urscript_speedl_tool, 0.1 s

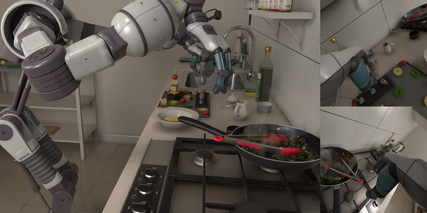R 148 211 846, -3 100 -2, 39 -1 -92, 76, tips 21 10 153, 30 106 155, 5 106 155. L 212 341 1459, 6 99 -8, -93 9 35, 0, tips 24 -47 133, 28 -66 135, 9 -55 79. Base. Camera 480, 0 32 95, 100 0 0

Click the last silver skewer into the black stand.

speedl(in_tool([0.000, 0.000, 0.000, 0.00, 0.00, 0.00]), a=5) # right
rq_move(91) # right
set_thumb([0.000, 0.000, 0.000]) # right
set_index([0.000, 0.000, 0.000]) # right
set_middle([0.000, 0.000, 0.000]) # right
speedl(in_tool([-0.001, 0.002, 0.016, 0.00, 0.00, 0.00]), a=5) # left
rq_move(254) # left
set_thumb([0.000, 0.000, 0.000]) # left
set_index([0.000, 0.000, 0.000]) # left
set_middle([0.000, 0.000, 0.000]) # left
set_base([0.000, 0.000, 0.00])
